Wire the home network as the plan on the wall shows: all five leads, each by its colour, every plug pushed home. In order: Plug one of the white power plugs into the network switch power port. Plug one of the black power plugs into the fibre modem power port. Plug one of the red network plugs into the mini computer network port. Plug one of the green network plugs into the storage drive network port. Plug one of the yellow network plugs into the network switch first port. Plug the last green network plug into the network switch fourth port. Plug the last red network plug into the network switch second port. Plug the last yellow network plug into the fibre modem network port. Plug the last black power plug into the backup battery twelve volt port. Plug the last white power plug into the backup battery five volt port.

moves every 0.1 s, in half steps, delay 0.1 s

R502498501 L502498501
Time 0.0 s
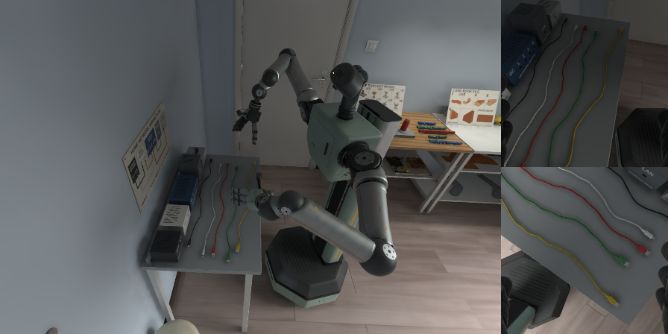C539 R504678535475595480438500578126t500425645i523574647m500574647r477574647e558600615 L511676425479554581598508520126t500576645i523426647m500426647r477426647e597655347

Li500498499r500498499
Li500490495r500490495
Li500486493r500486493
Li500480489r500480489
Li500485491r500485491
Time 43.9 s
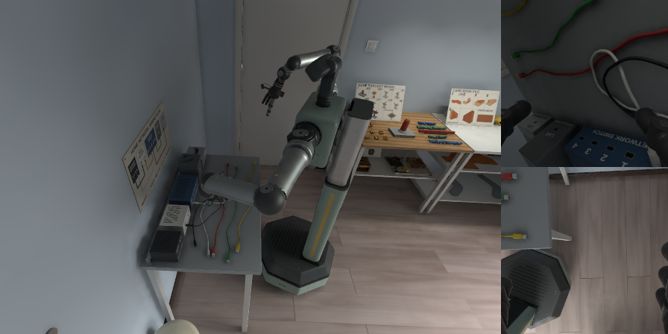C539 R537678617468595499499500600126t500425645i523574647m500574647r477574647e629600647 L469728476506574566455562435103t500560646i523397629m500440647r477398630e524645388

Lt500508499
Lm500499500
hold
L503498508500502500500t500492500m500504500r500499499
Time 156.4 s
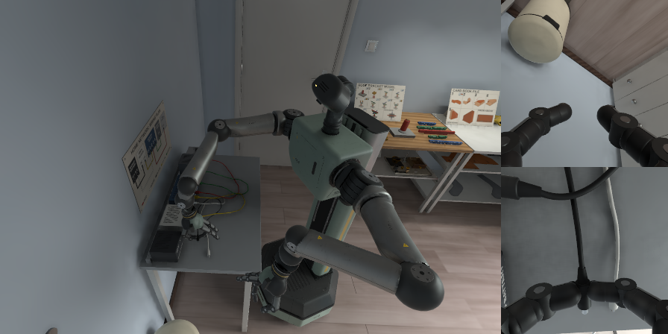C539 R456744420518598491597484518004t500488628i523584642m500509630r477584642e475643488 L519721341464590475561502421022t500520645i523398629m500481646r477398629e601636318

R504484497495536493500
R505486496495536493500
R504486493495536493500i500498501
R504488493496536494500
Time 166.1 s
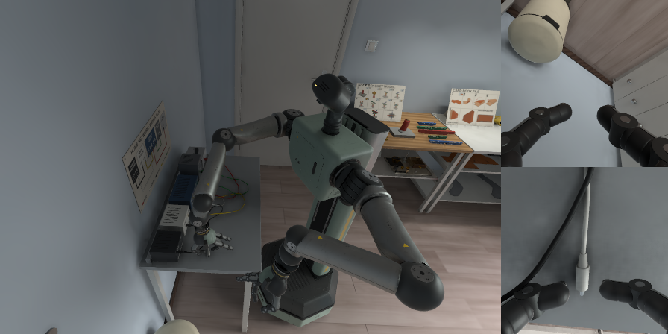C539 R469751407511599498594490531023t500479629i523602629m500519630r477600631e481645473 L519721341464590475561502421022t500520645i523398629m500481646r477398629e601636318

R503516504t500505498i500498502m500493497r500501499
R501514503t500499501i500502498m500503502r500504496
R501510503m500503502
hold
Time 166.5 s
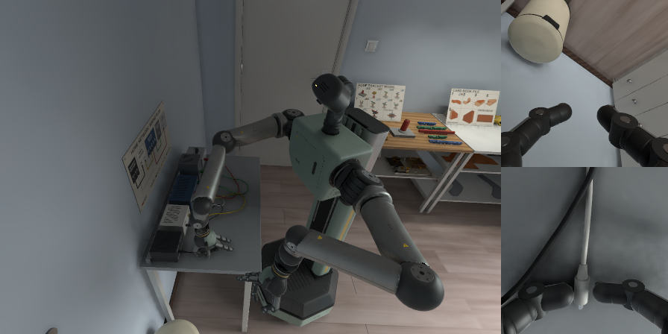C539 R469754407512599498594489533014t500482628i523600632m500514628r477598633e482648472 L519721341464590475561502421022t500520645i523398629m500481646r477398629e601636318

hold
Rt500501501i500502498m500499500r500505496
R502500501t500504501m500495500
Rt500504501
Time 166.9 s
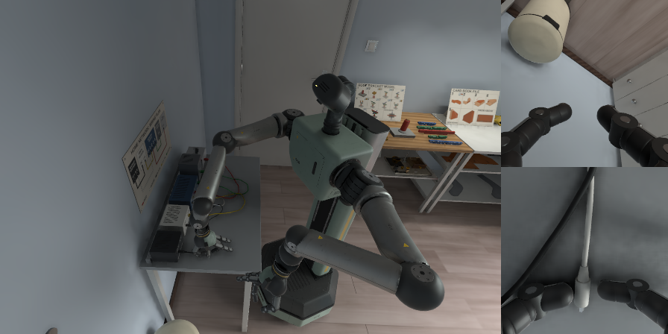C539 R469755407512599498594489533018t500482628i523601631m500518630r477598633e482648472 L519721341464590474561502421022t500520645i523398629m500481646r477398629e601636318

Rt500504501m500495500
R503500504m500495500
Rt500503500m500495500
Rt500502499i500502498m500494497
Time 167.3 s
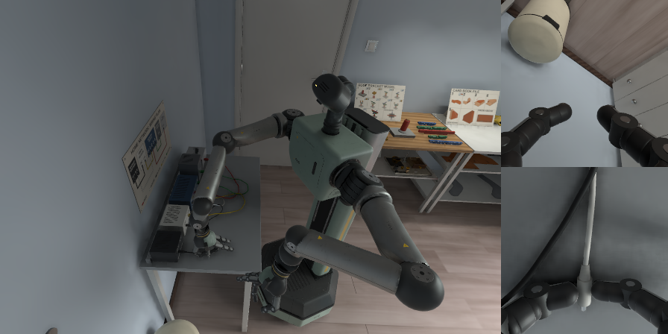C539 R469755407512599498594489533009t500486629i523600631m500512631r477602630e482648472 L519721341464590475561502421022t500520645i523398629m500481646r477398629e601636318

R503498504t500511493i500499500m500481487r500498502
R503486504499504497500t500518487i500497503m500472477r500495504
R501470503496512495500t500520486i500495504m500470475r500492506
R500466504493522492500i500495504r500493505
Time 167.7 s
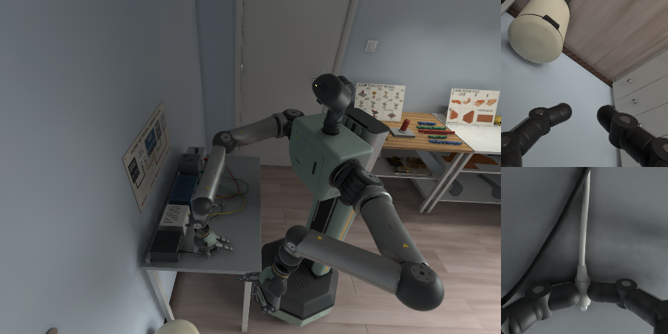C539 R469754407513599498594488532005t500487628i523597634m500509630r477600632e481648472 L519721341464590475561502421022t500520645i523398629m500481646r477398629e601636318

R500474504492530489500i500495504r500493505
R500478504490534488500t500519486i500495503r500493504
R500480504491534486500r500493504e485504542
R499482506489536486500i500497502m500470474r500493504e486506545 Le497500501
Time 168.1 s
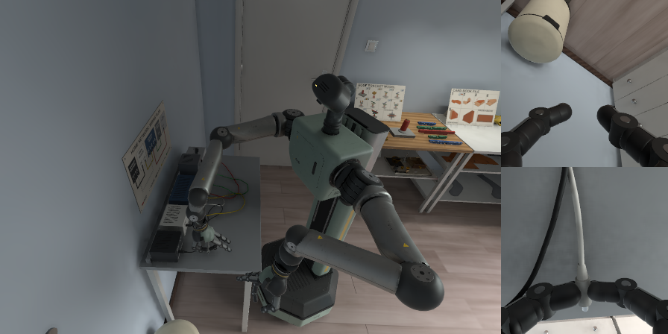C539 R469748407518598490598483513004t500488628i523591639m500510630r477590639e478647480 L519721341464590475561502421022t500520645i523398629m500481646r477398629e601636318

R499482506490534488500i500494503r500493504
R496482507490534488500r500493504
R495488509491534486500
R492484507489534486500i500495502r500496502
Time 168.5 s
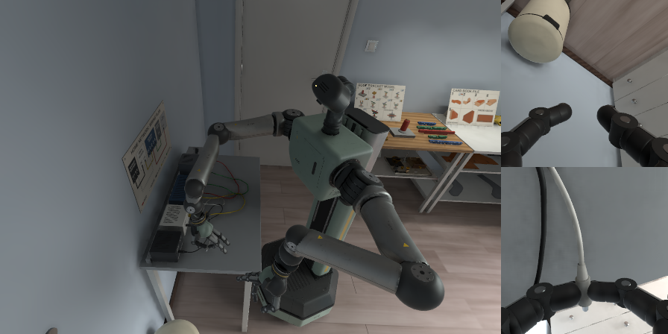C539 R468744407524595478596474489004t500488628i523584642m500510630r477582643e474649491 L519721341464590474561502421022t500520645i523398629m500481646r477398629e601636318

R494488508489534487500i500495502
R493490510490534488500
R492490512490534488500
R488492510490534488500
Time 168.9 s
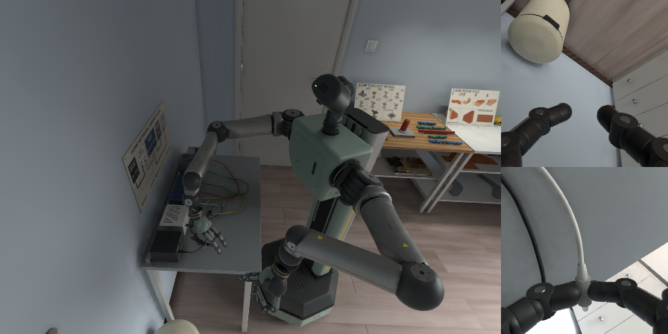C539 R466742408525590465587463467004t500488628i523579644m500510630r477578645e472653502 L519721341464590475561502421022t500520645i523398629m500481646r477398629e601636318

R488496510491534486500
R488496510489534487500
R489498512489534487500
R489500512490534488500
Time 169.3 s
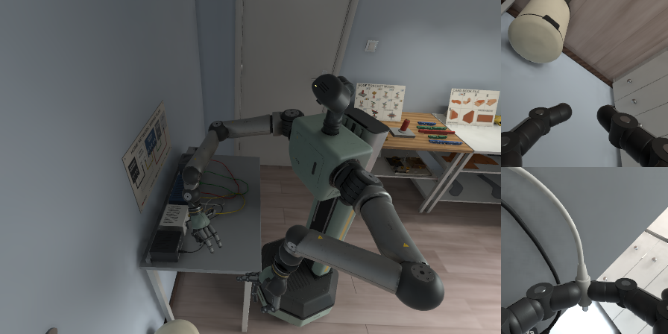C539 R463740409523585453572452449004t500488628i523579644m500510630r477578645e472659512 L519721341464590475561502421022t500520645i523398629m500481646r477398629e601636318

R488500510490534488500
R488498510490534488500
R487500511490536488500
R488502510490534488500
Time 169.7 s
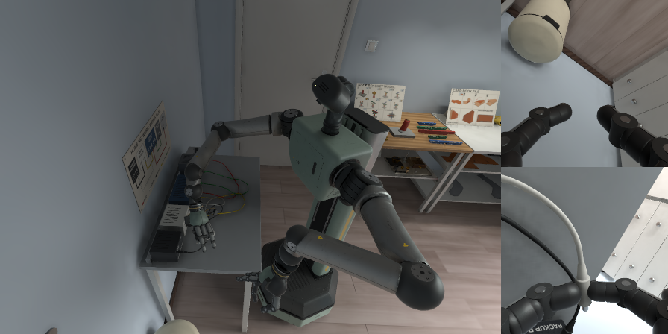C539 R460740411517580442552443436004t500488628i523579644m500510630r477578645e474665522 L519721341464590475561502421022t500520645i523398629m500481646r477398629e601636318

R486504509490534488500e513522531
R487502507490534488500e512518529
R486504509490536488500
R486506509490534488500
